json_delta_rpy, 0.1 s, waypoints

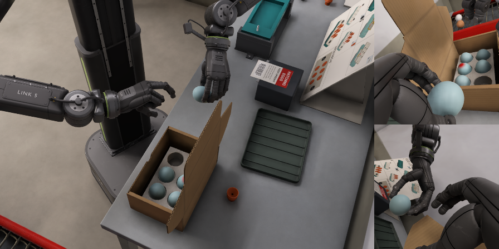R 390 -92 215, 35 62 -70, 2 74 67, 54, tips 13 6 104, 20 72 105, 5 73 106, -8 34 55, -18 33 50. L 396 34 176, 4 -33 -94, -88 43 -19, 38, tips 12 -15 104, 18 -66 105, 3 -65 105, -10 -59 102, -23 -61 92. Base. Camera 922 -400 989, -47 34 -82, 58 81 0

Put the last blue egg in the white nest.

{"right": {"position": {"x": -1.3, "y": 1.6, "z": 1.4}, "rotation": {"roll": 1.3, "pitch": -0.9, "yaw": -0.1}, "thumb": {"thumb_x": 0.0, "thumb_y": 0.7, "thumb_z": 0.0}, "index": {"index_x": 0.0, "index_y": 0.1, "index_z": 0.0}, "middle": {"middle_x": 0.0, "middle_y": 0.1, "middle_z": 0.0}, "ring": {"ring_x": 0.0, "ring_y": 0.1, "ring_z": -0.3}, "little": {"little_x": 0.4, "little_y": -0.2, "little_z": -0.5}}, "left": {"position": {"x": 8.0, "y": -62.2, "z": 6.9}, "rotation": {"roll": -5.5, "pitch": 3.6, "yaw": 2.8}, "grip": 0.29, "thumb": {"thumb_x": 0.9, "thumb_y": -11.5, "thumb_z": -1.9}, "index": {"index_x": -0.4, "index_y": 6.9, "index_z": -1.0}, "middle": {"middle_x": 0.1, "middle_y": 3.8, "middle_z": -0.9}, "ring": {"ring_x": 0.0, "ring_y": 0.1, "ring_z": 0.0}, "little": {"little_x": 0.0, "little_y": -0.3, "little_z": 0.0}}, "base": {"forward": 0.0, "left": 0.1, "turn_left": 0.0}}
